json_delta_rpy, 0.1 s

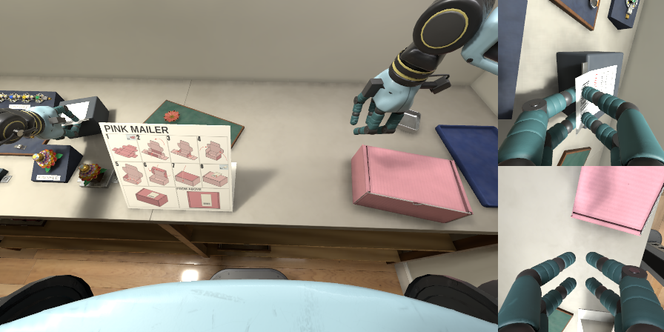R 446 -267 195, 9 0 -100, -100 -3 -9, 12, tips 19 -14 131, 19 14 131, -19 14 131, -19 -14 131. L 559 552 85, 69 18 -70, 68 18 71, 0, tips 19 8 130, 19 -6 130, -19 -6 130, -19 8 130. Base. Head 0 58. Camera 122 0 536, 53 0 -85, 0 -100 0

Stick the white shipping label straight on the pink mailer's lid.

{"left": {"position": {"x": -1.7, "y": -0.3, "z": 2.4}}}
